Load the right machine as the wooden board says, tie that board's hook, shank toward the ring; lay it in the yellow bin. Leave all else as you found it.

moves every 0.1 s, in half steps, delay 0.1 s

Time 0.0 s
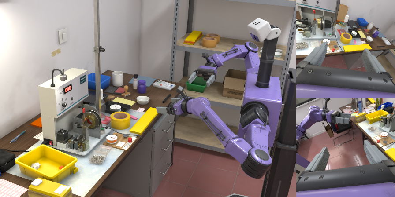C525 R569677679449529419418510556094e660660780 L523686627436533569570487571094e604693523

hold
R500496500 L500496500
R500488500e500490500 L500488500e500490500
R500476500e500476500 L500476500e500476500
R500462500e500462500 L500462500e500462500
R500450500e500450500 L500450500e500450500
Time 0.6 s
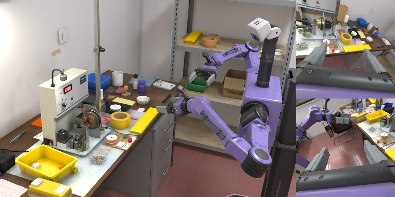C525 R569675679449529419418510556094e660659779 L523684627436533569570487571094e604692523

R500438500e502442499 L500436500e498442501
R500434500e502440499 L500434500e498440501
R500436500e502440499 L500436500e498440501
R500438500e500442500 L500440500e498442501
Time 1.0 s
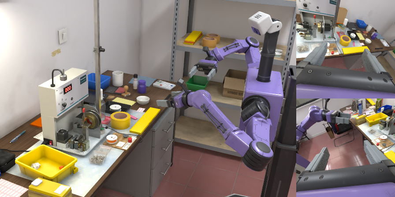C525 R569667679449529419418510556094e660651779 L523676627436533569570487571094e604684523

R500440500e500442500 L500440500e500442500
R500440500e500442500 L500440500e500442500
R500442500e500442500 L500442500e500442500
R500440500e500442500 L500442500e500442500
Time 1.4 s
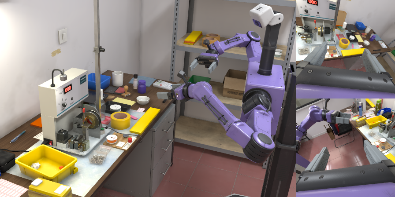C525 R569657679449530419418510556094e660642779 L523667627436533569570487571094e604675523

R500444500e500442500 L500444500e500444500
R500446500e500444500 L500444500e500444500
R500444500e500444500 L500444500e500444500
R500446500e500446500 L500446500e502444499
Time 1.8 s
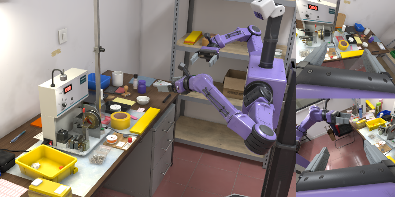C525 R569649679449529419418510556094e660633779 L523658627436533569570487571094e604666523

R500444500e500446500 L503444501e500446500
R500448500e500448500 L503448501e500448500
R500448500e500448500 L501448502e500448500
R500450500e501448502 L500450500e500448500
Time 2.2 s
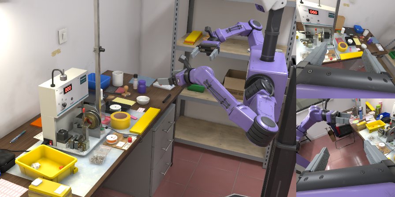C525 R569640679449530419418510556094e660625779 L523649627436533569570487571094e604658523

R502446499e501446502 L500446500e500446500
R502444499e501444502 L500442500e500444500
R502444499e501442502 L500444500e502442499
R500452500e499444503 L500452500e504444500
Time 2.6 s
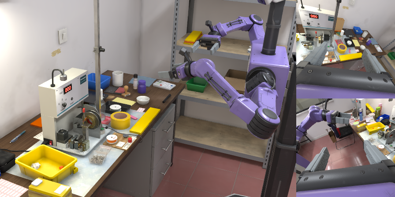C525 R569632679449529419418510556094e660616779 L523641627436533569570487571094e604650523

R501464502e499454503 L500464500e504454500
R500478500e498472501 L500478500
hold
hold
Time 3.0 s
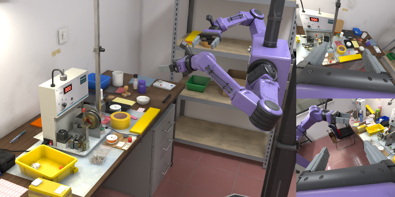C525 R569626679449529419418510556094e660609780 L523636627436533569570488571094e604642523

hold
hold
hold
L500500500
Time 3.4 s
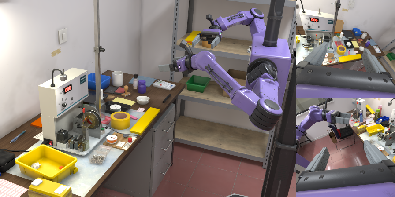C525 R569626679449530419418510556094e659609780 L523635627436533569570487571094e604642523

L497510504496500497500
L494530510490500494500
L489558519481500489500
L486588527474500483500
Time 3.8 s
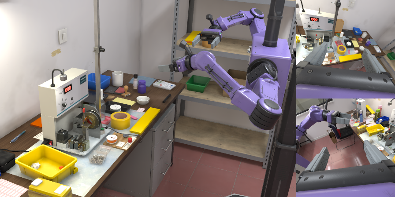C525 R569625679449529419418510556094e659609779 L523636628436535569570488571094e603641523

L484618536466502481500
L489646545458502478500
Re500500500 L497672555453504476500e395450546
L511692561450506475500e380462564
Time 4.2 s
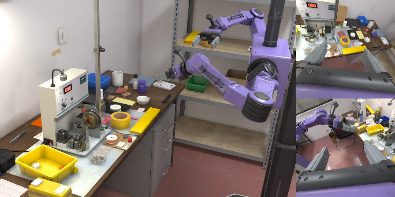C525 R569625679449529419418510556094e659609779 L521652633441550563569493572094e595635526

L529706570450510475500e369486583
L550714580454514478500e366510600
L574714589459516480500e369532611
L599710595465518482500e383558625
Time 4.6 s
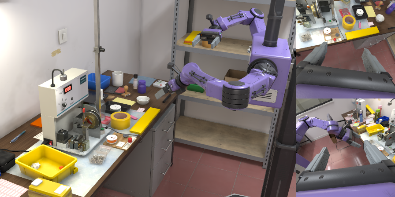C525 R569625679449530420418510556094e659608779 L523682642451572549572502569094e576630536

R501498502 L619696600473520484500e398580633
L638678603480522485500e418594635
L649654602487520486500e440602629
L653628597494518487500e461604618
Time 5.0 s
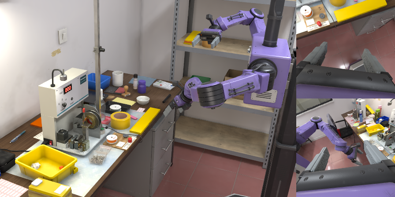C525 R569625679449530420418510556094e660609779 L539713657462584540579507561094e559640556

L649604588499516489500e480600607
L634578576505512491500e494588589
L612556562505510493500e501570571
L581536543505506493500e504548549
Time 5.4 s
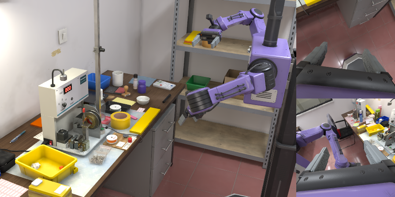C525 R569625679449530419418510556094e660608780 L561731671471587540584504554094e554654573

L549518528e505532529
L524508513e503516512
hold
hold
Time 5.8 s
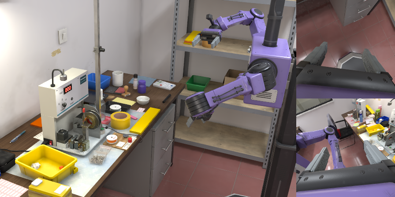C525 R569625679449529419418510556094e660609780 L571735676474587543586500552094e555661579

hold
B500500501
B500500507
B500500517
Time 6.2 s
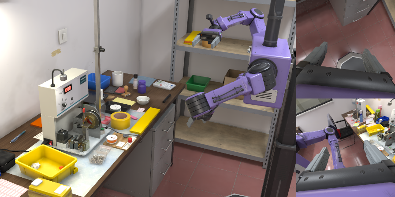C525 R569625679449529419418510556094e660609780 L571735676474587543586500552094e555661579

B500500530
R498500496 B500500541
B500500552
B500500561
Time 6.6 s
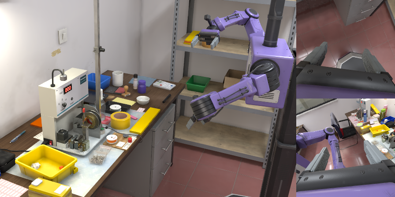C525 R567625673455529416414510550094e650609780 L569735670471587541582500558094e560661572

L501500497 B500500569
R501500497 B500500575
L501500497 B500500579
B500500581
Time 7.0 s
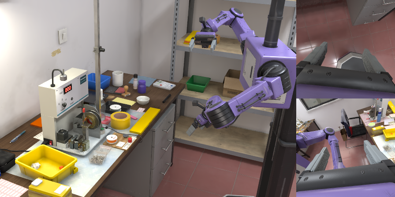C525 R564625655472529409406510532094e624608776 L567735653464587535569500572094e576661555

B500500582
B500500581
B500500579
B500500574
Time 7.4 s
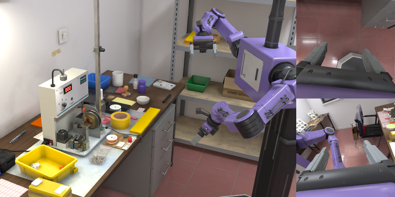C525 R565625633494530405401510510094e595608765 L568735632457587525550500586094e600661539

B500500567
B500500559
B500500549
B500500539
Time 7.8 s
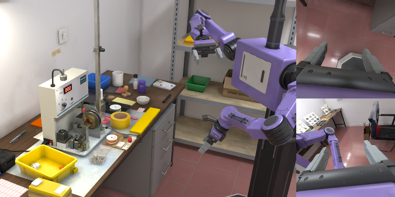C525 R569625616513530405401510490094e573608751 L573735615453587517532500595094e623661530

B500500528
R499500503 L499500503 B500500516
B502500503
B508500491
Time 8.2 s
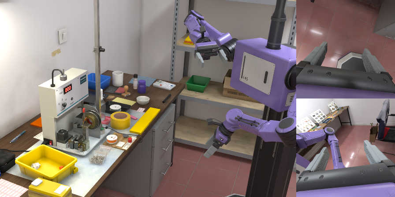C525 R573625608521530407402510481094e565608743 L576735608452587512524500597094e633661528

B519500479
R494502501 L496500500 B530499467
L493502499 B540498456
B548498447
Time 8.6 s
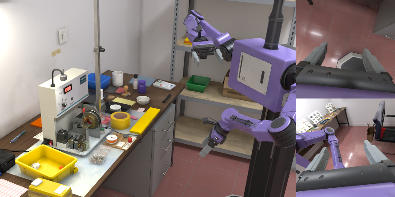C525 R566625610516529406401509486094e564608745 L568735609452586515529500596094e621661526

R495500503 B556497441
B562496433
L499500503500502500500 B567495428
B570495426
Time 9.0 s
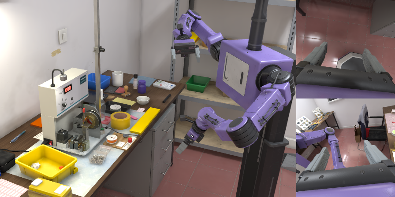C525 R543625615502529404400510501094e561609750 L546735614455587521542500591094e580661525

B571495425
B571495425
L501500502 B569495427
B564496432
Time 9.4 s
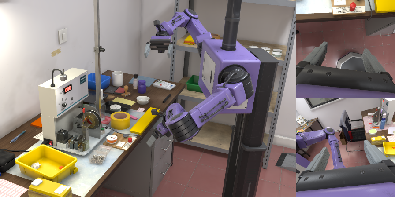C525 R508625632479530407404510525094e559609757 L511735630462587532564499577094e528661533

B558496438
B552497445
B544498454
B534498465
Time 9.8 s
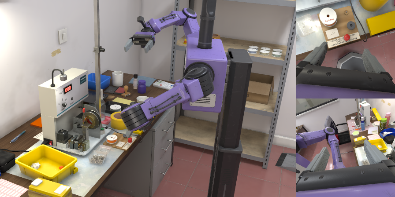C525 R484626650462529412410510542094e558609763 L487735648468587539577499564094e486661549

B524499475
R507498497 L503498496 B513499487
R506498495
hold
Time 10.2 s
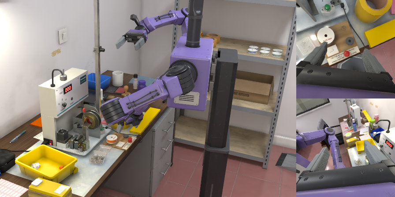C525 R475626659456529415413510549094e557609766 L477735656472587541582500558094e469661558

hold
hold
L498500501500498500500
hold
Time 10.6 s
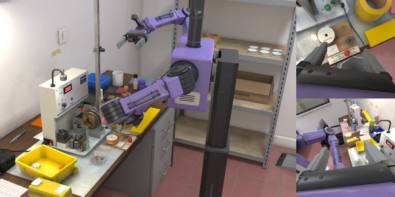C525 R476625658456530415413510549094e557609766 L478735656471587541582500558094e470661557

hold
hold
hold
hold
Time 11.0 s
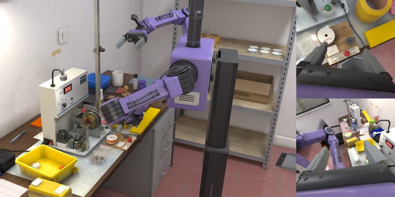C525 R476625658455529415413510549094e557609766 L478735656471586541581500558094e469661558

hold
L499518516500502500479 B500500500
L498536532500502500460
L495554545500504500460
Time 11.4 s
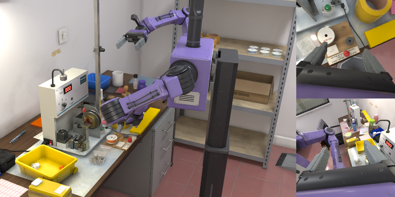C525 R476625658455529415413510549094e558609766 L478735656471587541581500558092e469661558

L493560550
L489562545
L486560540
L487550528
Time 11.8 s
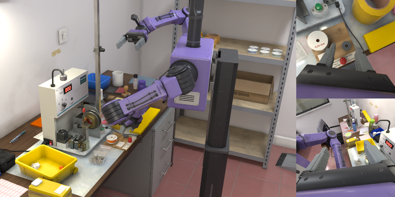C525 R476625658455529416414510549094e558609766 L477744663472587541582500557052e470666566

L490538520
hold
hold
hold
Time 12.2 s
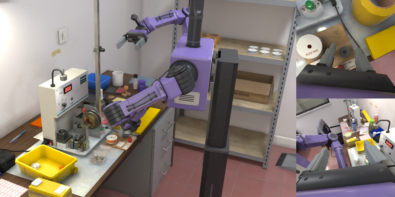C525 R476625658455530416413510549094e558609766 L475751667472587541582500557052e471670570

hold
L500500500500500500460
L500500500500500500460
L500500500500500500460
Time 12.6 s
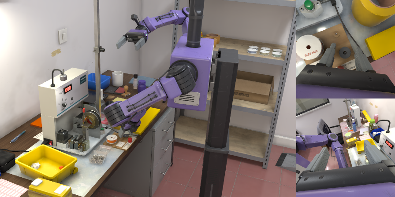C525 R476625658455529415413510549094e558609766 L475751668472587541582500557041e471670570

hold
L500496500
L500480500
L500458500
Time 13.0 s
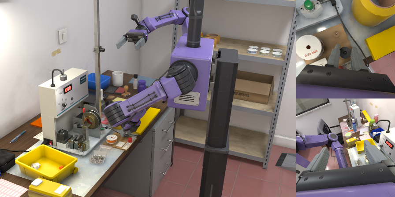C525 R476625658455529415413510549094e558609766 L475751668472587541582500557030e471670570

L500436500
L500424500
L500438500
hold
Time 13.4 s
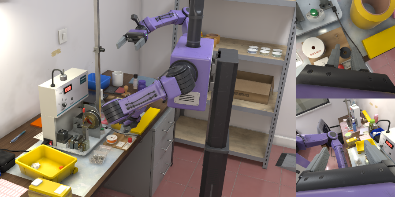C525 R476625658455529415413510549094e558609766 L475743668472586542582500557030e469666569

hold
hold
hold
hold
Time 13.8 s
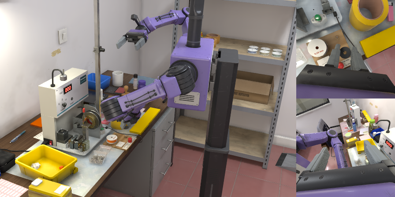C525 R476625658455529415413510549094e558609766 L475739668472587541582500557030e468664569

L474468506500496500500
L445438511499490498500
L421408516499484498500e481452498
L412398516500482496500
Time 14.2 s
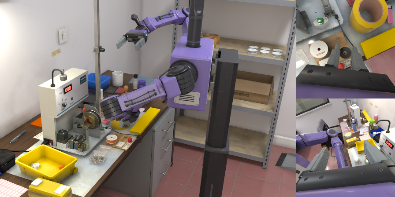C525 R476625658455529415413510549094e558609766 L472735668471587541581500558030e467662569

L412392511500482496500
L412388507500482496500
L415386499501482497500
L418386491500482496500
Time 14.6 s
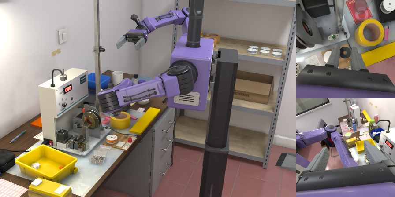C525 R476625658455529415413510549094e558609766 L459720670469587538575498566030e464653568

L418388486498482496500
L415390481498482496500
L412390478496482497500
L408392475496482495500
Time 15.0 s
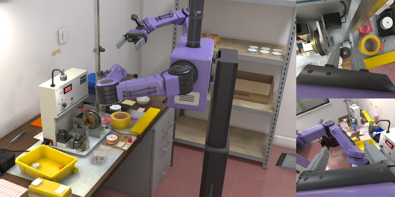C525 R476625658455529415413510549094e558609766 L446703669468588535569497572030e463644566

L411392472496482495500
L414394468494484496500
L415392465495486498500e501450497
L417392465496488500500
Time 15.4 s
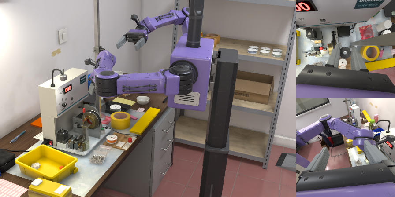C525 R476625658455529415413510549094e558609766 L432686665466589530562497579030e462635565

L415394470496488502500
L410402479497490504500
L403412502499492507500
L398424529501496511500
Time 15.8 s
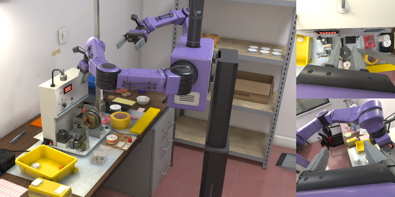C525 R476625658455529416413510549094e558609766 L419670660465590525557499582030e463627566

L398430551503500512500
L402438565507504510500
L416460560506506508500
L432486548
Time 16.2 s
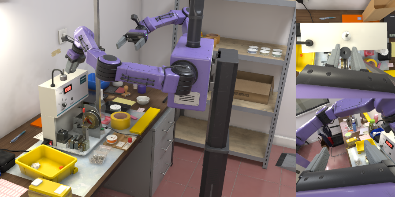C525 R476625658455530416414510549094e558609766 L404659665461588526556501583030e462623577

L456502528
L476506514
hold
hold
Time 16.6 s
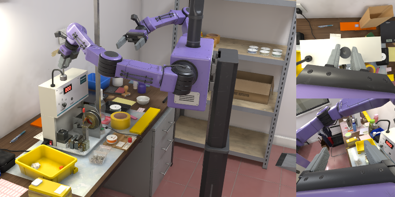C525 R476625658455529416414510549094e558609766 L395657671459587528557500582030e463623586

hold
hold
L498502501
L497504499
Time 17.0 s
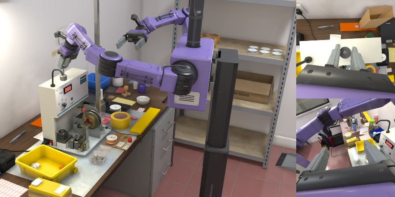C525 R476625658455529415413510549094e558609766 L395657671459587528557500582030e463623587

L496508497
L496512497
L499516498
L500522500
